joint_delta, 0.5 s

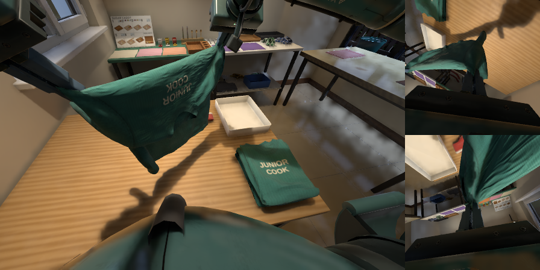R joints 115 40 -90 100 -108 76 -113, 582 -155 1192, 74 5 -67, 2 99 10, 4. L joints 132 55 -82 128 114 -87 89, 337 144 1196, 41 -24 -88, -12 94 -31, 3. Torso joints 377. Base. Head -10 46. Camera 108 -14 1306, 68 -12 -72, -17 -99 0

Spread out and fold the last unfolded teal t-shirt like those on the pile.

R501476486469490496433496 L518370509471625544654503 B500500500
